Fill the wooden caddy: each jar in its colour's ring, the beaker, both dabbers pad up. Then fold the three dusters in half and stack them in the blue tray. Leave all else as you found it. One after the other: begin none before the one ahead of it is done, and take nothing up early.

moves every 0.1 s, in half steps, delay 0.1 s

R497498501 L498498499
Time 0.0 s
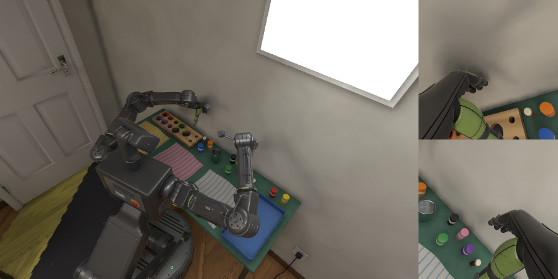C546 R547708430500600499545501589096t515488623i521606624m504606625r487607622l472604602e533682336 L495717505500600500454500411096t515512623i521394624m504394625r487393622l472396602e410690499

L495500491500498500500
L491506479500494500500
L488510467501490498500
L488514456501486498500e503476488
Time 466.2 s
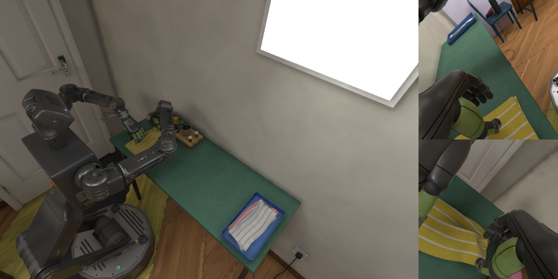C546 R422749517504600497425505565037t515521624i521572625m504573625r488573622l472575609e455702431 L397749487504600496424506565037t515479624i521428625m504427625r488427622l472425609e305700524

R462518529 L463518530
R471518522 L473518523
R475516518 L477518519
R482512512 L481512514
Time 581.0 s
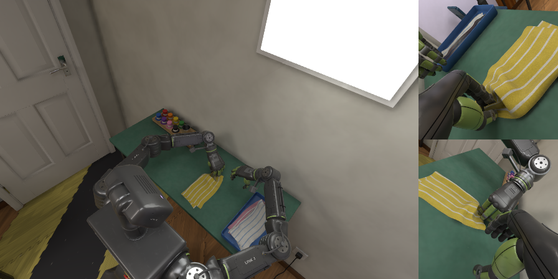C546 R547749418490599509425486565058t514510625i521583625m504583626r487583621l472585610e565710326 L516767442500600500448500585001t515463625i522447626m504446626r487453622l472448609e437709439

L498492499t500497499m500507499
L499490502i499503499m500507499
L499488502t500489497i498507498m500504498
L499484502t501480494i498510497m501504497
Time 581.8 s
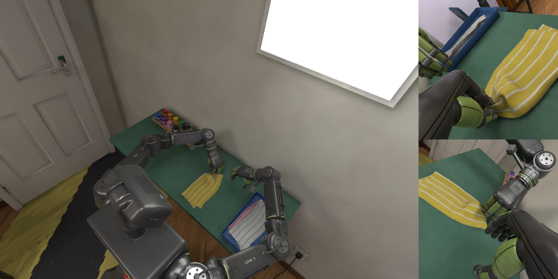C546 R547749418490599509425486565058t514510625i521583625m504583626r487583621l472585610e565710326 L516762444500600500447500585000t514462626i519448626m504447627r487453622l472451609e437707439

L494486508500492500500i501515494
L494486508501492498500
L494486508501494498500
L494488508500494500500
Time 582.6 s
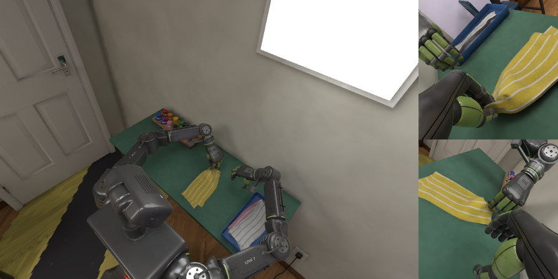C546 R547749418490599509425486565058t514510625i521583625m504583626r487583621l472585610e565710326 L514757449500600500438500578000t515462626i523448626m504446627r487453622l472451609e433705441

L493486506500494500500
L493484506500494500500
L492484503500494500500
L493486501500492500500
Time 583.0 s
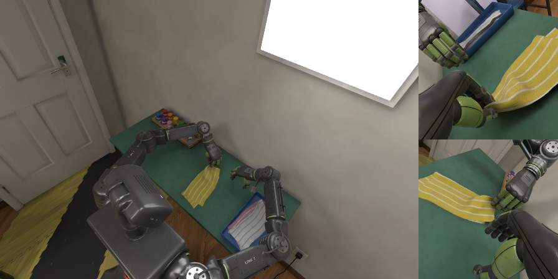C546 R547749418490599509425486565058t514510625i521583625m504583626r487583621l472585610e565710326 L513754450500600500434500575000t515462626i523448626m504446627r487453622l472451609e431703442

L490486502500492500500
L490486502500494500500
L493486501500494500500
L492486503500494500500
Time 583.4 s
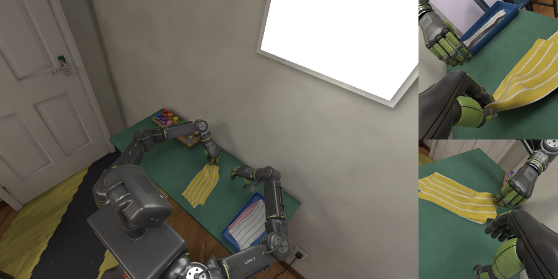C546 R547749418490599509425486565058t514510625i521583625m504583626r487583621l472585610e565710326 L511752451500600500431500572000t515462626i523448626m504446627r487453622l472451609e428702442

L492486503500494500500
L494486500500494500500
L494488500
L496492500502496501500e497490501
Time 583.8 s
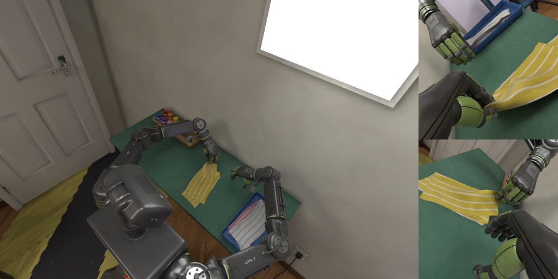C546 R547749418490599509425486565058t514510625i521583625m504583626r487583621l472585610e565710326 L510749452500600500428500569000t515462626i523448626m504446627r487453622l472451609e425701443

L496494500
hold
hold
hold
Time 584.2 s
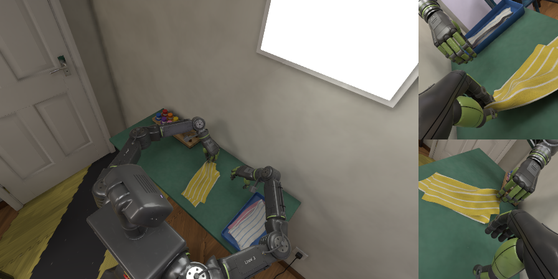C546 R547749418490599509425486565058t514510625i521583625m504583626r487583621l472585610e565710326 L509749452500600500427500568000t515462626i523448626m504446627r487453622l472451609e425700443

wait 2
L502500496500498500500
L503504493
L504506491500498500500
L505508489501496498500
L507510490
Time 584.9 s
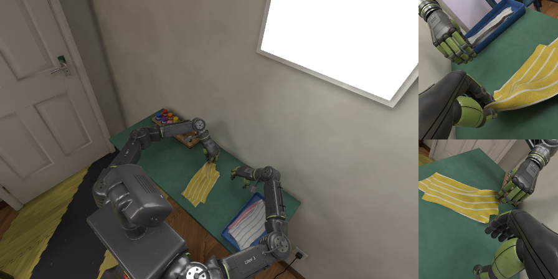C546 R547749418490599509425486565058t514510625i521583625m504583626r487583621l472585610e565710326 L510750451500600500426500567000t515462626i523448626m504446627r487453622l472451609e424701443

L505512489498498499500
L504512491498496499500
L501514492500496500500
L498514495500496500500
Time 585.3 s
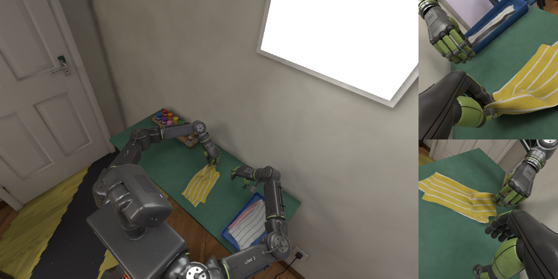C546 R547749418490599509425486565058t514510625i521583625m504583626r487583621l472585610e565710326 L511753449501600500424501565000t515462626i523448626m504446627r487453622l472451609e424703443

L498516495
L495516496500498500500
L494514498
L494514500502496501500
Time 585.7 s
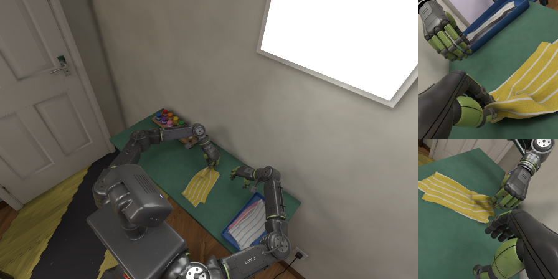C546 R547749418490599509425486565058t514510625i521583625m504583626r487583621l472585610e565710326 L511757449500600500423501563000t515462626i523448626m504446627r487453622l472451609e423705443

L494516500
L492514499500496500500
L491512501
L490512502501498498500
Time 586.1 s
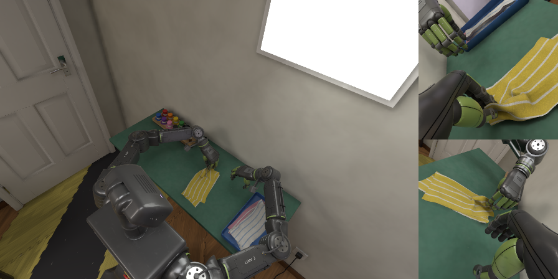C546 R547749418490599509425486565058t514510625i521583625m504583626r487583621l472585610e565710326 L509761449500600500421500561000t515462626i523448626m504446627r487453622l472451609e421706443

L490512502500498500500
L491510501500498500500
L491508501500498500500
L494506500
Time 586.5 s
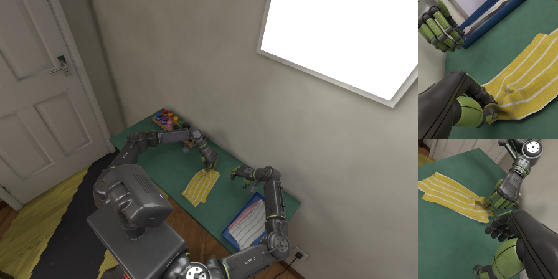C546 R547749418490599509425486565058t514510625i521583625m504583626r487583621l472585610e565710326 L507764450500600500420500560000t515462626i523448626m504446627r487453622l472451609e419708443

L496504500500498500500e497494501
Le502496501
hold
hold
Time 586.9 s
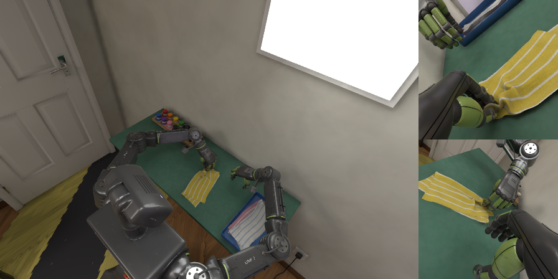C546 R547749418490599509425486565058t514510625i521583625m504583626r487583621l472585610e565710326 L507765450500600500419500559000t515462626i523448626m504446627r487453622l472451609e419707443

hold
L499498497
hold
R495498496t501488500i500512500m500512500r500513500l500508498
R487498495502500501500t501477499i500523499m500523500r500524500l500516494
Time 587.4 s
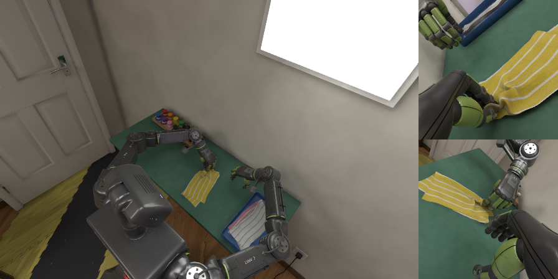C546 R546749418490599509425486564071t515504625i521590626m504590626r487590622l472590609e565710326 L507765450500600500420500559000t515462626i523448626m504446627r487453622l472451609e419707443

R476496494503500503500
R471496492l500509496
R466496492503500503500t500497499
R460498492503500503500l500502499
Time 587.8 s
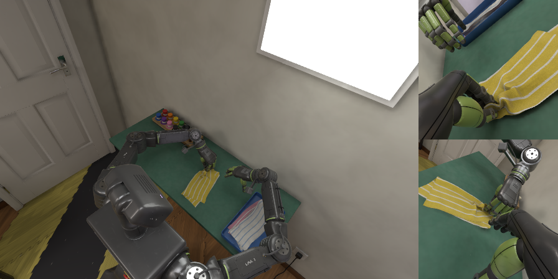C546 R540749417488599511425483564096t515488623i521606624m504606626r487607622l472602603e566712324 L507765450500600500420500559000t515462626i523448626m504446627r487453622l472451609e419707443

R455498489505500504500l500502499e505504489
R451496488504500506500
R448494489504500506500
R445496487504500506500
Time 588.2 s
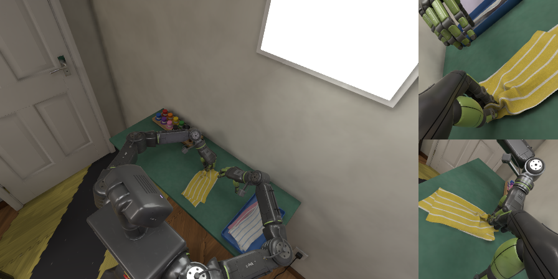C546 R530749415484598514426479564096t515488623i521606624m504606626r487607622l472604602e567713321 L507765450500600500420500559000t515462626i523448626m504446627r487453622l472451609e419708443

R445498487504500506500
R445498487506500507500
R446496488506500507500
R446496488505500504500
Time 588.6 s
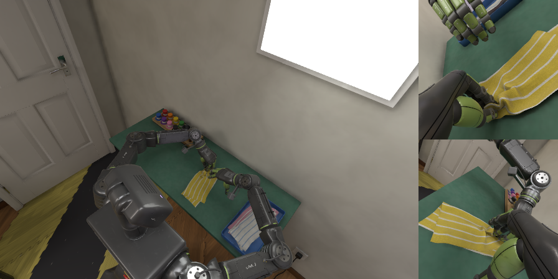C546 R517748413480596517427473563096t515488623i521606624m504606626r487607622l472604602e567716319 L507765450500600500419500559000t515462626i523448626m504446627r487453622l472451609e419708443

R444498489505500504500
R443500491504500506500
R443502496e495502513
R444506500e492502518
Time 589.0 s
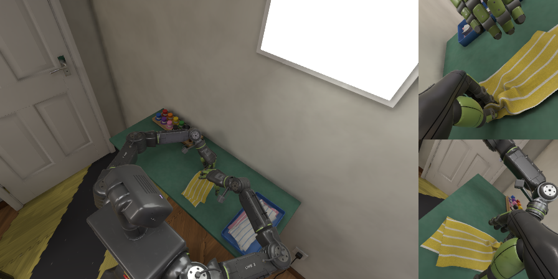C546 R504749412477595520428470562096t515488623i521606624m504606626r487607622l472604602e566717320 L507765450500600500420500559000t515462626i523448626m504446627r487453622l472451609e419708443

R445508503502500501500e491502520
R446512503
R450512505
R455512505
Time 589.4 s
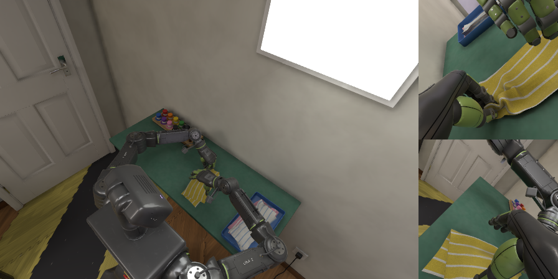C546 R494751413477595520428469562096t515488623i521606624m504606626r487607622l472604602e563718326 L507765450500600500420500559000t515462626i523448626m504446627r487453622l472451609e419708443

R462514502
R469516502
R478518501
R488518502
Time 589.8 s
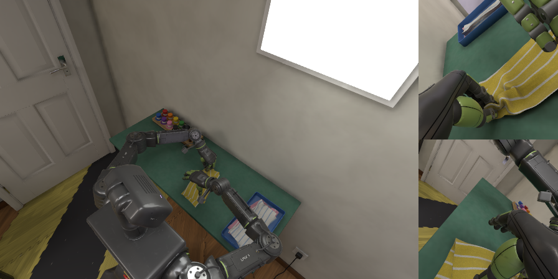C546 R487755414477595520428469562096t515488623i521606624m504606626r487607622l472604602e560720329 L507765450500600500420500559000t515462626i523448626m504446627r487453622l472451609e419708443

R493516501
R496512500
R498506499
hold
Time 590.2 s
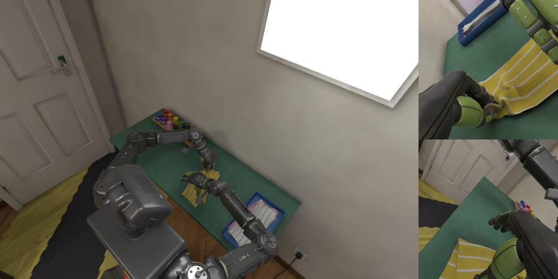C546 R485758415476595520428469562096t515488623i521606624m504606626r487607622l472604602e559722330 L507765450500600500420500559000t515462626i523448626m504446627r487453622l472451609e419708443

hold
hold
hold
hold
R502498496
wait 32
R502500501
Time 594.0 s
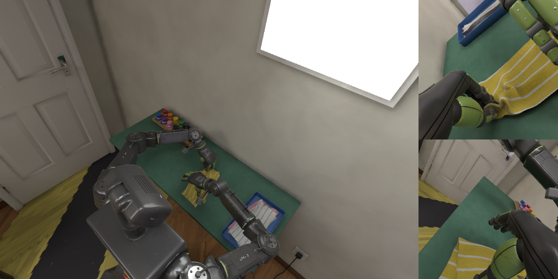C546 R486758414477595520428469562096t515488623i521606624m504606626r487607622l472604602e560722329 L507765450500600500420500559000t515462626i523448626m504446627r487453622l472451609e419708443

R505504504
R504508506
R504510506
R503510503
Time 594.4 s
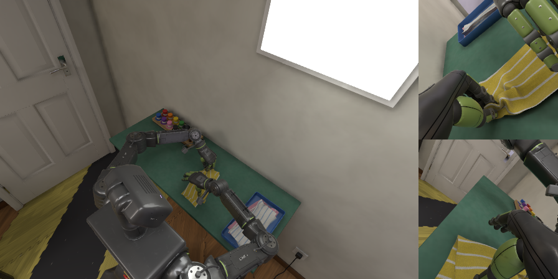C546 R487760416477595520428469562096t515488623i521606624m504606626r487607622l472604602e559723330 L507765450500600500419500559000t515462626i523448626m504446627r487453622l472451609e419708443

R503508499
R501506498
R501504498
R499502497
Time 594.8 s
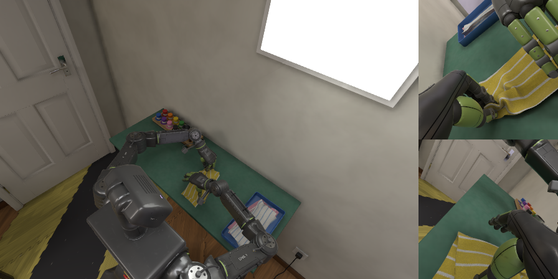C546 R487762416476595520428469562096t515488623i521606624m504606626r487607622l472604602e558724330 L507765450500600500420500559000t515462626i523448626m504446627r487453622l472451609e419708443

hold
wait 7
R501500498
R499502497
R498502499
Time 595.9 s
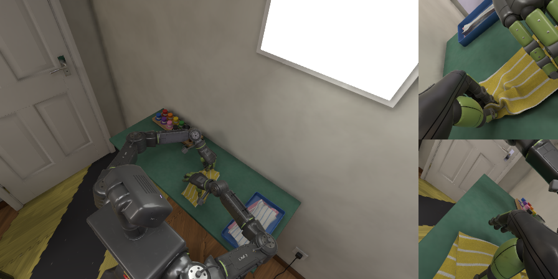C546 R487763416476595520428469562096t515488623i521606624m504606626r487607622l472604602e558724330 L507765450500600500419500559000t515462626i523448626m504446627r487453622l472451609e419708443

R498502499
R499502497
R497502497
R497502497
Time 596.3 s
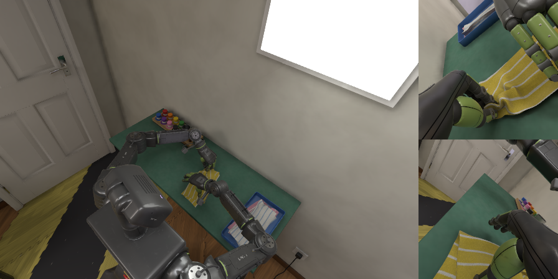C546 R487764417477595520428469562096t515488623i521606624m504606626r487607622l472604602e558725330 L507765450500600500420500559000t515462626i523448626m504446627r487453622l472451609e419708443

R495502496
R493502495
R492500494
R488500493
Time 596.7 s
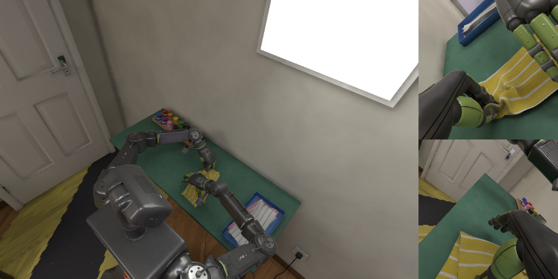C546 R486764416477595520428469562096t513487622i521606624m504606626r487607622l472604602e558725330 L507765450500600500420500559000t515462626i523448626m504446627r487453622l472451609e419708443

R488500493t503502501
R488500493
R488500493t504502501
R486500492
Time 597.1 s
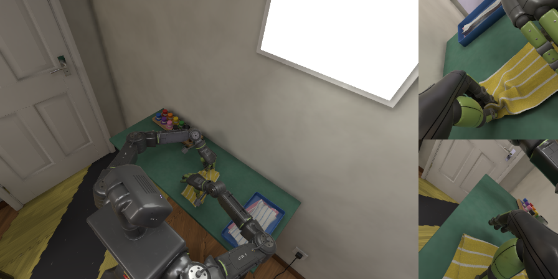C546 R483764415477595520428469562096t513487623i521606624m504606626r487607622l472604602e557725331 L507765450500600500420500559000t515462626i523448626m504446627r487453622l472451609e419708443

R489500491t504502500
R489500491
R488500493
R488500493t503502500
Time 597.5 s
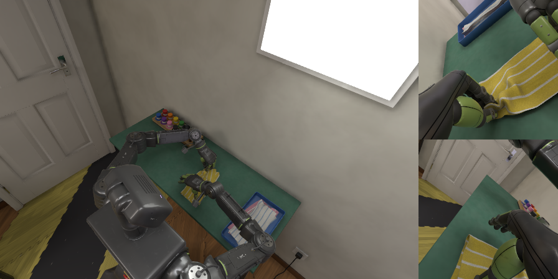C546 R481764414477595520428469562096t515488622i521606624m504606626r487607622l472604602e557725331 L507765450500600500420500559000t515462626i523448626m504446627r487453622l472451609e419708443

R489500491t503503501
R490500492t503503501
R492500494
R493500495
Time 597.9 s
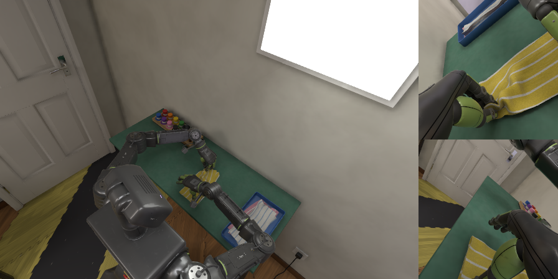C546 R479764413477595520428469562096t516490623i521606624m504606626r487607622l472604602e557726331 L507765450500600500420500559000t515462626i523448626m504446627r487453622l472451609e419708443

R493500495
Rt502501500
hold
hold
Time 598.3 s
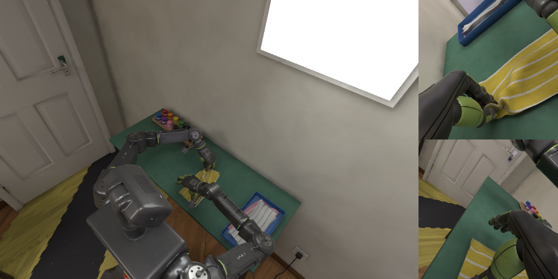C546 R478764413477595520428469562096t516491623i521606624m504606626r487607622l472604602e556726331 L507765450500600500420500559000t515462626i523448626m504446627r487453622l472451609e419708443

Rt501501500
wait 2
Rt501502501
R499500497t501501500
hold
Rt501502501
Rt501501501
R499500497
hold
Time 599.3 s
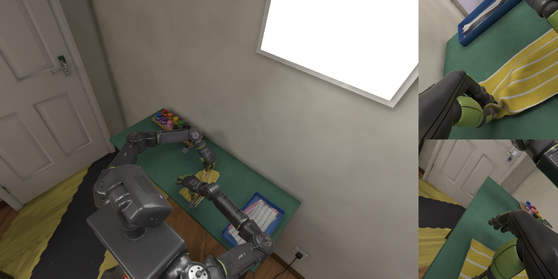C546 R478764413477595520428469562096t515491623i521606624m504606626r487607622l472604602e556726331 L507765450500600500419500559000t515462626i523448626m504446627r487453622l472451609e419708443

hold
hold
hold
hold
hold
hold
hold
hold
Rt502501500
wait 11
Rt501501500
hold
hold
hold
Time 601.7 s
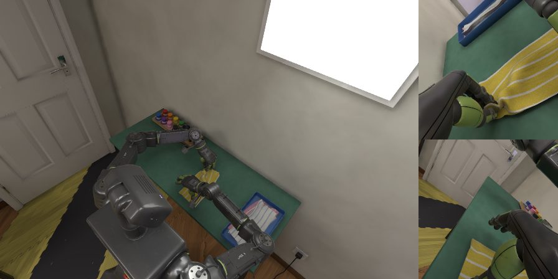C546 R478764413477595520428469562096t515491623i521606624m504606626r487607622l472604602e556726331 L507765450500600500419500559000t515462626i523448626m504446627r487453622l472451609e419708443

Rt501502501
hold
hold
Rt502501500
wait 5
Rt501502501
hold
hold
Rt501501500
hold
hold
hold
L501498498
L503498499500502500500
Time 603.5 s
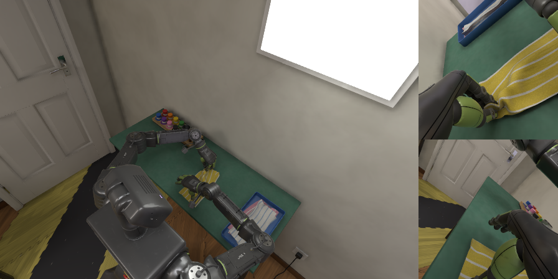C546 R478764413477595520428469562096t515491623i521606624m504606626r487607622l472604602e556726331 L507765450500600500419500559000t515462626i523448626m504446627r487453622l472451609e419708443

L504498500500504500500
L506498500500504500500
L506496500502504501500
L506496500502504501500
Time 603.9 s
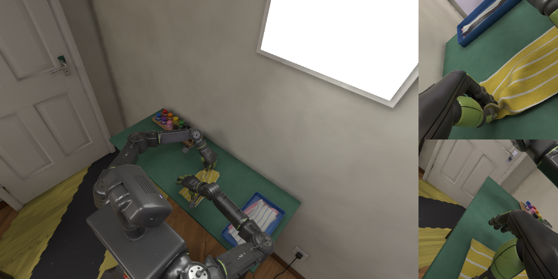C546 R478764413477595520428469562096t515491623i521606624m504606626r487607622l472604602e556726331 L508765450500600500421500561000t515462626i523448626m504446627r487453622l472451609e421708442

L506498500500504500500
L506498500500504500500
L506498502500504500500
L506498500500504500500
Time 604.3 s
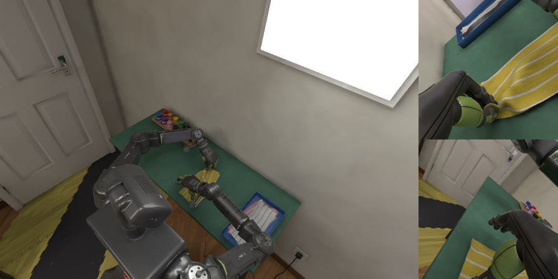C546 R478764413477595520428469562096t515491623i521606624m504606626r487607622l472604602e556726331 L509765451500600500423500564000t515462626i523448626m504446627r487453622l472451609e424708442

L504500500500504500500
L504498500502504501500
L506498500502504501500
L506498500
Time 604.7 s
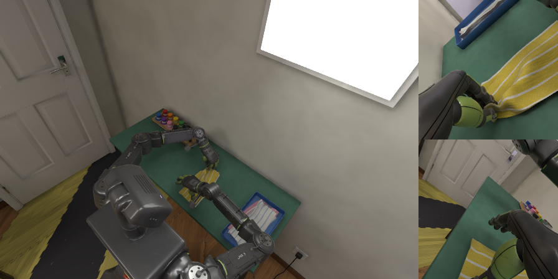C546 R478764413477595520428469562096t515491623i521606624m504606626r487607622l472604602e556726331 L510765452500600500425500567000t515462626i523448626m504446627r487453622l472451609e427708442

L504498500500502500500
L504496500500502500500
L503496499
hold
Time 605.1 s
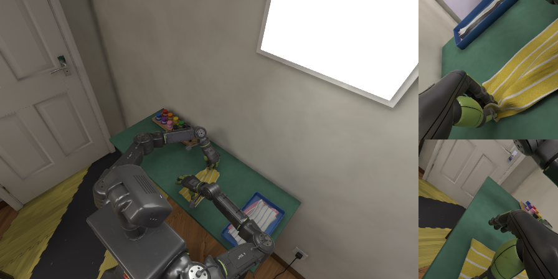C546 R478764413477595520428469562096t515491623i521606624m504606626r487607622l472604602e556726331 L511765452500600500426500568000t515462626i523448626m504446627r487453622l472451609e428708441

hold
Rt502501500
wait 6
Rt501501500
hold
hold
hold
hold
hold
Rt502501500
hold
hold
hold
hold
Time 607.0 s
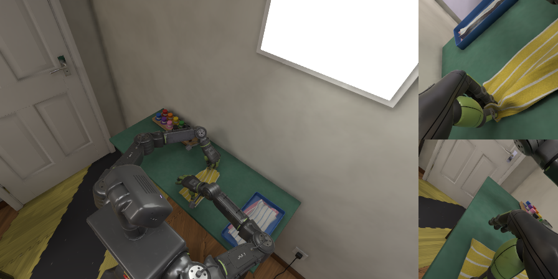C546 R478764413477595520428469562096t516492622i521606624m504606626r487607622l472604602e556726331 L511765452500600500426500568000t515462626i523448626m504446627r487453622l472451609e428708441

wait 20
Lt502476491i497513495m500507496r500499500l500499500
Lt501490496i498501499m500497499r499491501l498492501
Lt500512499i499483500m500485499r499475501l498478502
Lt500525499i500476500m501473500r500474500l500471500
Lt500528499i500477499m500478499r500476499
Lt500517499i500485499r501488499
